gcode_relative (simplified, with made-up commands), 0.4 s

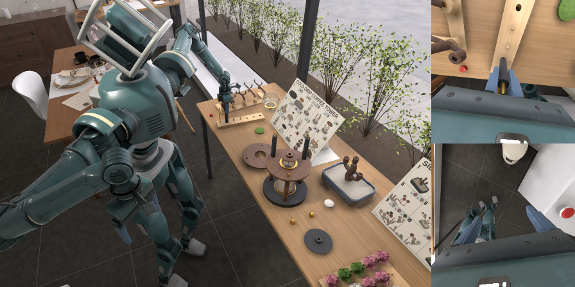R 268 -369 431, 0 0 -100, -12 -99 0, 97. L 101 597 109, 0 1 -100, 63 -78 0, 19. Base. Camera 651 -659 1053, -34 67 -66, 91 40 -7

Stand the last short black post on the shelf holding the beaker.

T2 G91 G1 X0.2 Y0.4 Z27.2 A0.0 B0.0 C0.0 S9.0
